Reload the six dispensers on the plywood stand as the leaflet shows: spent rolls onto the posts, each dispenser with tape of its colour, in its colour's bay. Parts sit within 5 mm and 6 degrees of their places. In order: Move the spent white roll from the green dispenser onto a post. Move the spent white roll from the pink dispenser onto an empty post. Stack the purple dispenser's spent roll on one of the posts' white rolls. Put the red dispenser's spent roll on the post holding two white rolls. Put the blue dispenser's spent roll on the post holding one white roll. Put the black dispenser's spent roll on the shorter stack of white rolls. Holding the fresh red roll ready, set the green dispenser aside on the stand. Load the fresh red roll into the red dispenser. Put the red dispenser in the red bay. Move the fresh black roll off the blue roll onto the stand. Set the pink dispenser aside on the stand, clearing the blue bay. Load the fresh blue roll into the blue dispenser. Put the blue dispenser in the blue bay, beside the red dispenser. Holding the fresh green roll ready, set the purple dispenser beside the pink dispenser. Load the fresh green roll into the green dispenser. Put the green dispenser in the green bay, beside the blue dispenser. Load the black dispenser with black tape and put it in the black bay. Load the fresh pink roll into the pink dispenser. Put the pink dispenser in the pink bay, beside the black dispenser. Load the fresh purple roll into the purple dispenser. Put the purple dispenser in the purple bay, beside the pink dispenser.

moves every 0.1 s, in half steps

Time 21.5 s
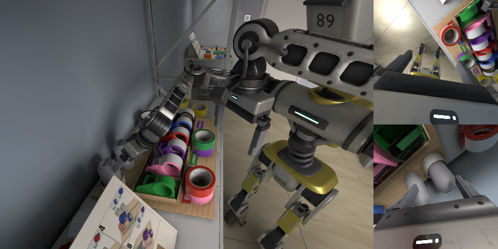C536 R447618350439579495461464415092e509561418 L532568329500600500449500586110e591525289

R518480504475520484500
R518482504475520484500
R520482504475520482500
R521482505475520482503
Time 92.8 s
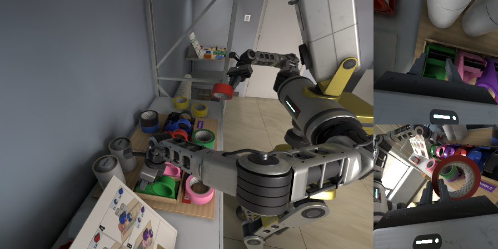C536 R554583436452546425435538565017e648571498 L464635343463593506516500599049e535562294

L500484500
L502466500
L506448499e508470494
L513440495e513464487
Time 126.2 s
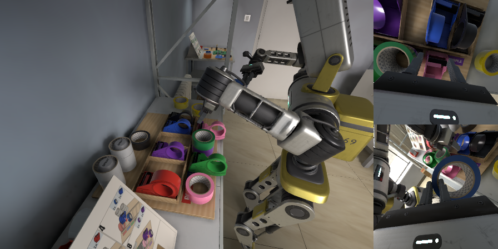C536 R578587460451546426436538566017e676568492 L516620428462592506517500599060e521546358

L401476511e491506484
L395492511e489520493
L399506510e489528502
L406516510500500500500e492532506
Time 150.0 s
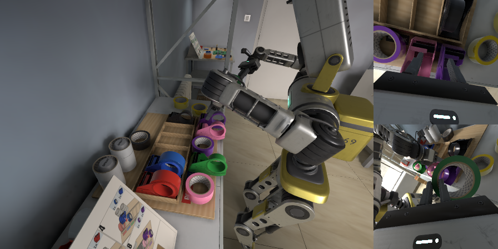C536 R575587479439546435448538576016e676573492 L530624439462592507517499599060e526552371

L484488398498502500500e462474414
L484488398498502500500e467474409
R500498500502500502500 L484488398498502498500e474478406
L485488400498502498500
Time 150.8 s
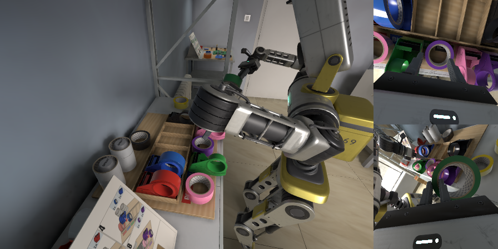C536 R575588479439546435448538576016e676573492 L523618394463593508521500598060e516545327

L485490411500502500500
L490492426498502500500
L491494447
L494496470
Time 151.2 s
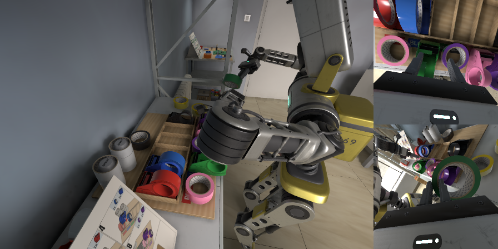C536 R575588479439546435448538576016e676573492 L520616378463593509523500597060e520547307

L499500487
hold
hold
B500500501
B500500510
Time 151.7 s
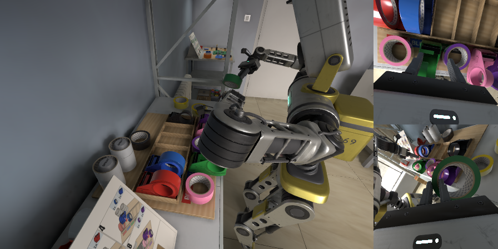C536 R575588479439546435448538576016e676573492 L520616377463593508522500597060e520547305

B500500522
L498500498 B500500528
B500500521
hold
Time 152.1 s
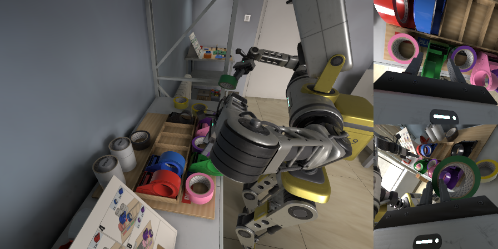C536 R568588476443546432443538573016e668573496 L520616370463593506516500599060e525547298

L502498502
hold
hold
hold
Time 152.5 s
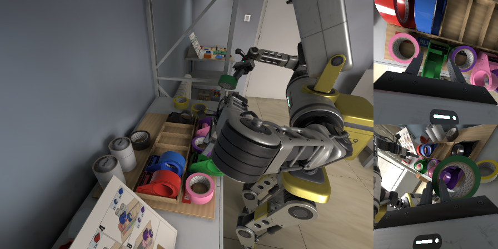C536 R568588476444546431443538573016e668573496 L520616370463593506516500599060e525547298

L500516502500502500500
L495534503500506500500
L489548504
L485554505500502500500
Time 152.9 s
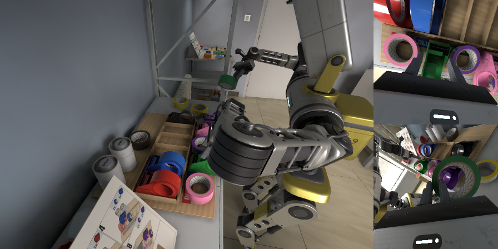C536 R568588476444546431443538573016e668573496 L519623370463593507518500598060e523550300

L483554504500502500500
L481550504
L485538501e492516506
L489526502e495508505
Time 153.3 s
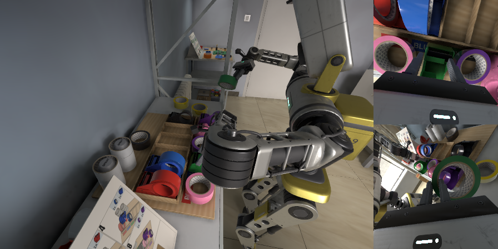C536 R568588476444546431443538573016e668573496 L515633371463593507519500598060e521556302

hold
L500504500
hold
L500500500500500500470
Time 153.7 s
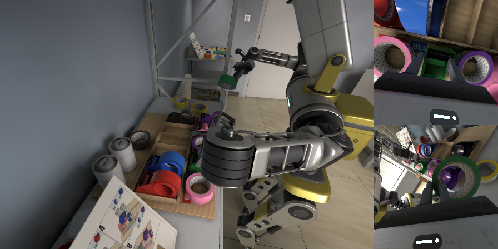C536 R568588476444546431442538573016e668573496 L515635371463593507519500598060e521557302

hold
hold
hold
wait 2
R491496486 L500484500
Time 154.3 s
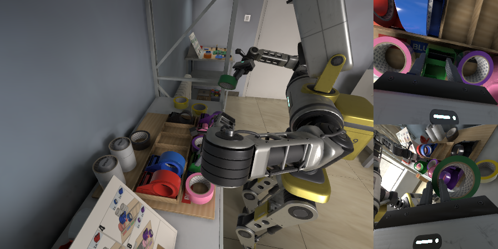C536 R568588476444546431443538573016e668573496 L514635371463593507519500598049e520557302

R478492468 L500468500
R466486449 L500454500502500498500
R455482435 L499446504507502497500
R450478423 L498446520515506495500
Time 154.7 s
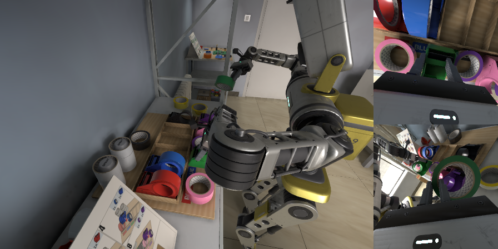C536 R561585466444546431442538573016e662572499 L514626372464593509520498598049e523553298

R447478418 L494452538525508491500
R445478418 L486460560529510490500e506496491
R443478415 L482466578529512490500e495496511
R443478417 L481468586531512491500e489504522
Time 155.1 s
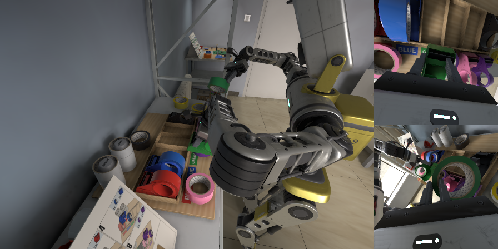C536 R548580447444546431443538573016e647571504 L512616384472591530526477594049e524552297

R445478418 L478470587531510489500e486508528
R448478423 L478470589531512489500
R452480430e418470498 L480468590531512491500
R464486449e440474495 L480468590531510491500
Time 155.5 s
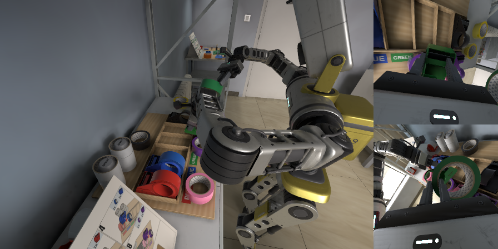C536 R537576430444546431442538572016e627566505 L507610404483583553531454583049e521555304

R476490468 L480468590531510491500
R489494485 L483468586531510491500
L483472576528510492500
L487480559522508493500
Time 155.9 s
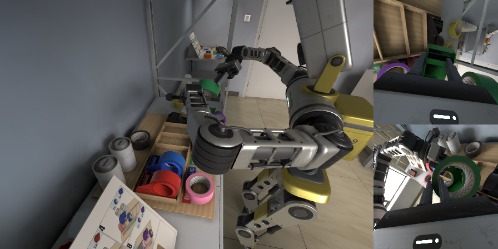C536 R534575425444546431443538573016e622564505 L503603423493570571533434568049e517560312

L491486539513504495500
L496492520507502497500
hold
hold
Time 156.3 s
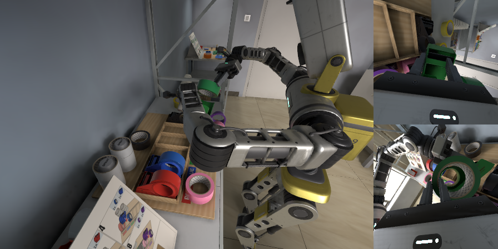C536 R534575425444546431442538573016e622564505 L501601428497566575532429563049e516563316

hold
B500500495
B500500481
L502500500 B500500463
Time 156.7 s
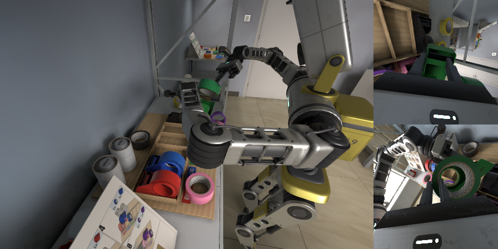C536 R536575428441546434445538575016e625564505 L504601432500566576535429561049e514563318

L503500503 B500500450
R502498502 B500500446
B500500452
B500500465
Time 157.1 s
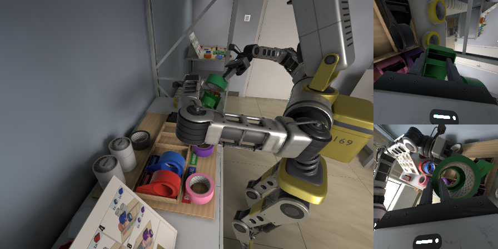C536 R545575441432546443458538582016e645564503 L514601450511566574544429556049e507563336

B500500483
R498500498 L498498498
hold
hold
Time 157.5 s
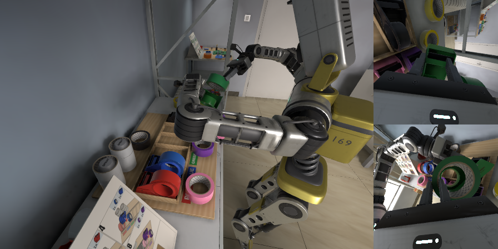C536 R546575442431546445459538583016e648564502 L515601452512566574545429555049e506563339

hold
R494510490
R484524480
R479536475
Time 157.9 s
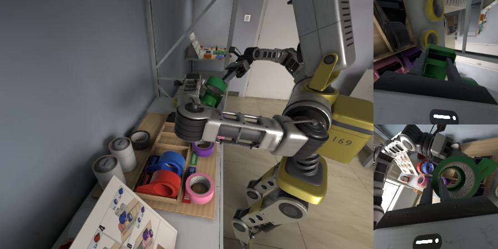C536 R543578439431546445459538583016e646564502 L515601452512566574545429555049e506563339

R477540476
R480534479
R485526484
R490520490
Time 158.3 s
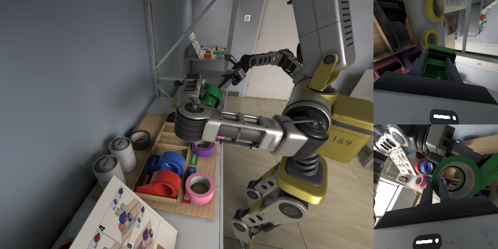C536 R540585435431546444459538583016e640565502 L515601452512566574545429555049e506563339

R492516490500498500500
R492514490
R490516490
R489518485
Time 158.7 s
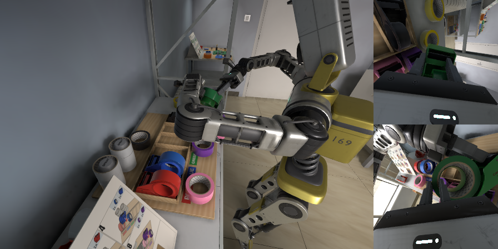C536 R537589433431546444458538583016e637566502 L515601452512566574545430555049e506563339

R487520483e478492497
R487520483
R489516485
R494510490
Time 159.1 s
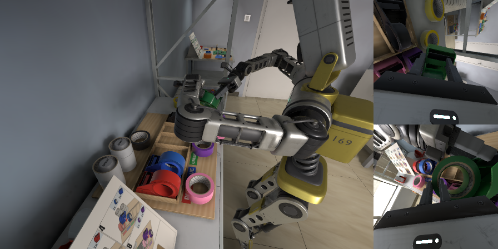C536 R535593430431546444458538583016e632565502 L515601451513566574546430554049e506563338

hold
hold
R499504496498500500517
hold
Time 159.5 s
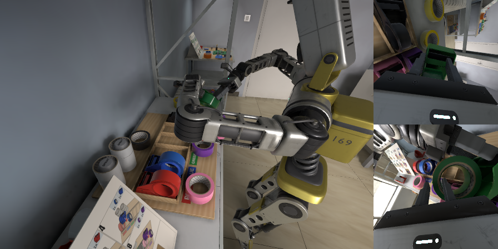C536 R535593429431546444459538583033e632565502 L515601452513565575545429554049e506563338

hold
hold
R503496503
R508486510
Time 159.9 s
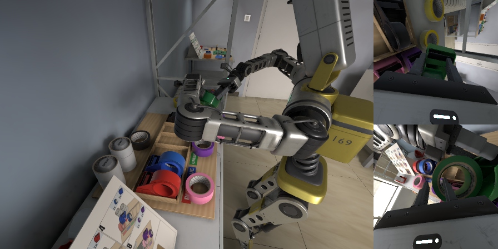C536 R535593430431546444459538582033e632565502 L515601452512566574545429555049e506563339

R514476520502500500500
R517476541505502495500
R513486562508506490500 L498500498
R499512580512512484500 L490502488497496503500
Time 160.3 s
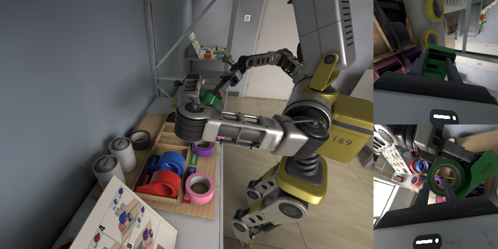C536 R538589441432552449463536586033e639565502 L515601451512566574545430555049e506563339

R484538591517516479500 L483506474494492507500
R479550594518518475500 L474510459491488512500
R479550594518518475507e482484496 L466514449488486516500
R481548594520518476500e478486497 L460514440484482517500
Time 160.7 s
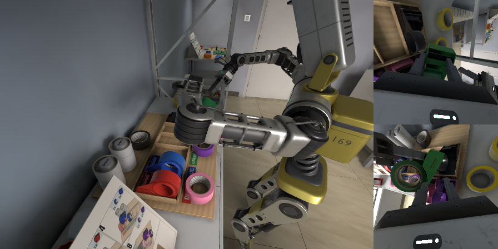C536 R534599459436568463479531593041e637563502 L510603443499571571546437563049e506560333

R481548594520518476500e472490496 L456516433483480521500
R483550595520518474500 L456518433483480523500
R483548595520518474500 L456520431483478521500e509484469
R481546594520518476500 L454514432483478521500
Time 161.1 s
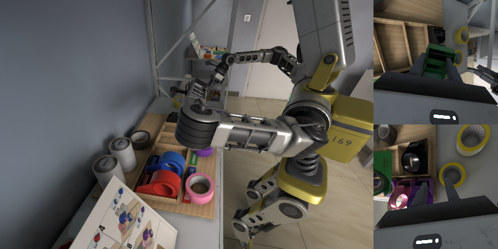C536 R529611483449585485499517599040e630562501 L498608426473577558544456579049e508556324

R483546593519516478500 L456516431483478523500
R484544589519516478500 L456516431483478523500
R486540579517516479500 L454514430483480521500
R488530561514512485500 L456516431483480521500e506498481
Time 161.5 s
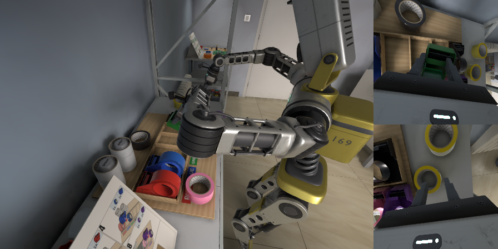C536 R526620501463593501512503599040e619562498 L488612411452577541536474590049e509556318

R493520539508508490500 L457516429483478523500
R498508520 L459512429483478523500
R499502506 L458512431483480521500
R498500500502500500500 L465512439486482517500
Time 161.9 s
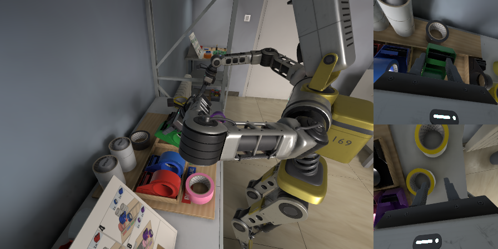C536 R526622505466594504515501599040e616563497 L479615397435572525526490596049e510557314

L469510448488484516500e502504490
L476508460491488512500e502498498
L484504472492492508500
L491500484
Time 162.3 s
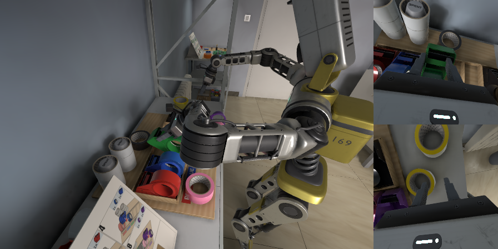C536 R525622505466594505515500599040e615563497 L474617388426566513517500599049e511557312

hold
L500498500500498500500
hold
L502500500
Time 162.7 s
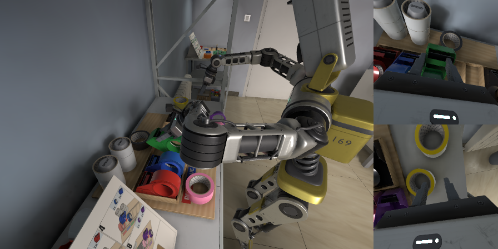C536 R525622505466594505515500599040e615563497 L473616387426566512516500599049e511557313

L502502498
L502510498
L502520500
L502526500
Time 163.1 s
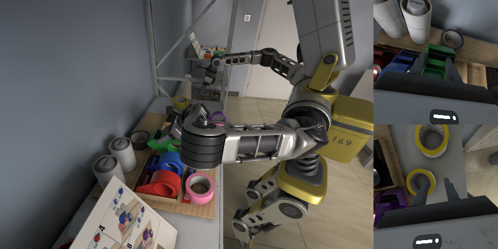C536 R525622505466594505515500599040e615563497 L474620387426566512516500599049e510559313

L502528500500498498500
L500526500500498492500
L498526500498500483500
L496526501497500479500
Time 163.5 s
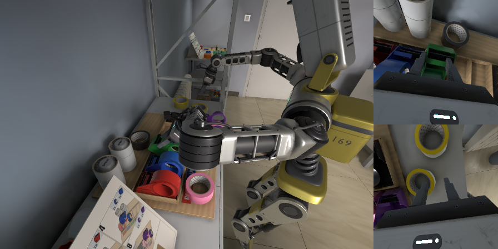C536 R525622505466594505515500599040e615563497 L473625387430570511515500599049e509561314

L496526501496500474500
L498524502495500468500e499494506
L498522500495500468500e499494506
L498520500496500470500e498496510
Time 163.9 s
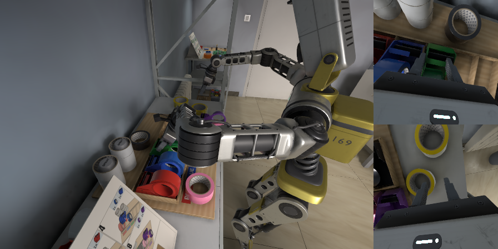C536 R525622505466594505515500599040e615563497 L472632387449586507515500599049e509560316

L500518500497500475500
L500512500496500481500
L498508502497500487500
L496508501498500489500
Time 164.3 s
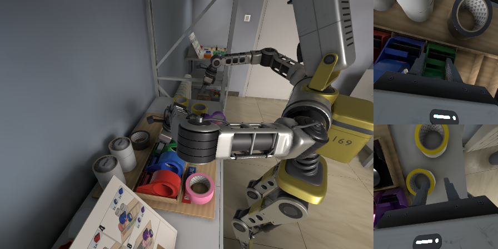C536 R525622505466594505515500599040e615563497 L472634388461592506515500599049e508560318

L496506501500500492500
L498504500499500496500
hold
hold
L500502500500500500511
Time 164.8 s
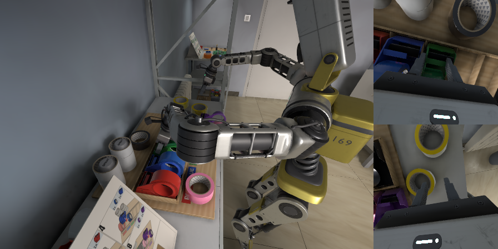C536 R525622505466594505515500599040e615563497 L471635388465593506515500599049e508561318

hold
hold
hold
L502492498
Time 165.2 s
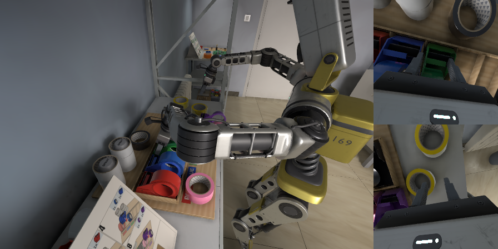C536 R525622505466594505515500599040e615563497 L471635388465593506515500599060e508561318

L509478498
L515460505
L521442517
L522438540500500502500
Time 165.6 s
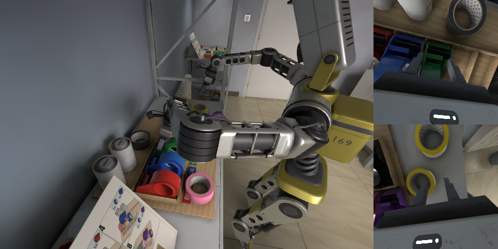C536 R525622505466594505515500599040e615563497 L474629388465593506515500599060e509558318

L519444564e496468554
L517454582e496468573
L517462588e498474584
L519472590e501484586
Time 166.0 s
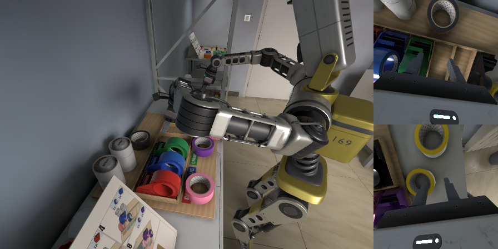C536 R525622505466594505515500599040e615563497 L479616406464593506515500599060e508552333

L518484594e505492589
L517494596e508502590
L520502595500502502500e514506591
L520510595e521510591
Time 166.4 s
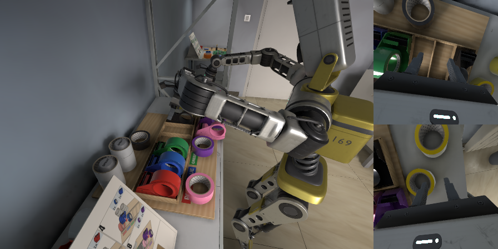C536 R525622505466594505515500599040e615563497 L483614427464593505515501599060e510551353

L518518594
L517522590
L515524581
L512520564502502502500
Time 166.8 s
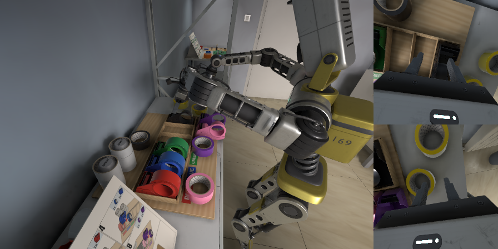C536 R525622505466594505515500599040e615563497 L487619447464593505516501599060e517557373

L509516543
L503510523
L500504510502500500500
L499502504
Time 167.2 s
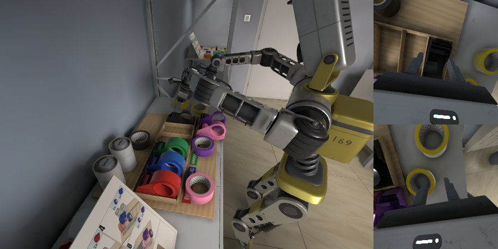C536 R525622505466594505515500599040e615563497 L488621453463593506516500599060e520560379

L500500502
hold
hold
L496510501
L489524502500502500500
